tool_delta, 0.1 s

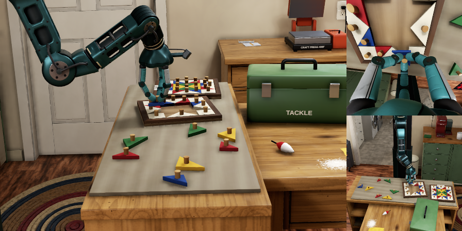R -60 432 1645, 0 100 0, -35 0 -94, 8, tips 0 -12 152, 11 6 152, -11 6 152. Base. Camera 1407, -1 29 96, 100 3 0

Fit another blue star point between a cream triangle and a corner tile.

R499496500500500499492t500506497i493496496m507496496 B500500500
